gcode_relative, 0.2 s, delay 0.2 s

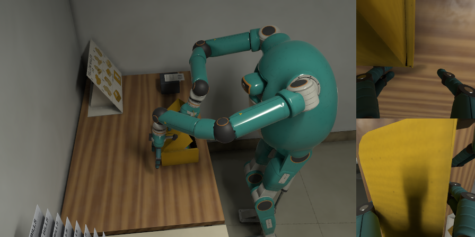R 471 30 131, 37 4 -93, 92 6 38, 92, tips 0 -49 146, 12 59 146, -12 60 147. L 594 143 72, 14 0 -99, -4 100 0, 90, tips 0 54 146, 12 -53 147, -12 -53 147. Base. Camera 548 1348 1238, -4 -78 -62, -100 7 -3

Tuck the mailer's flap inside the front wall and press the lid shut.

T1 G91 G1 X-0.5 Y0.2 Z0.4 A0.0 B0.3 C0.1 S81.7
T1 M100 (thumb) 0.0 4.7 -0.4
T1 M100 (index) 0.0 -2.1 0.7
T1 M100 (middle) 0.0 -1.2 0.6
T2 G91 G1 X0.0 Y0.0 Z0.0 A0.0 B0.0 C0.0 S90.2
